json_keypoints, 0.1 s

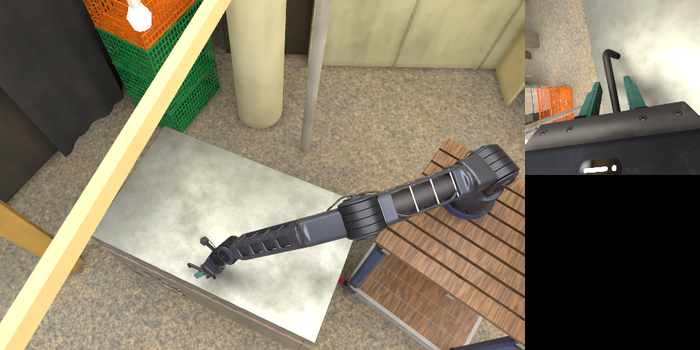R 770 739 694, 39 48 -79, 22 -88 -42, 38. Camera 308 883 2269, 30 -35 -89, -78 -63 -2
{"arm": {"points": [723.3, 682.3, 788.0, 763.8, 764.9, 705.7, 776.8, 714.0, 681.4]}}

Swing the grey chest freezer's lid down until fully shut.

{"arm": {"points": [721.7, 679.2, 794.8, 762.1, 761.8, 712.4, 775.0, 710.9, 688.1]}}
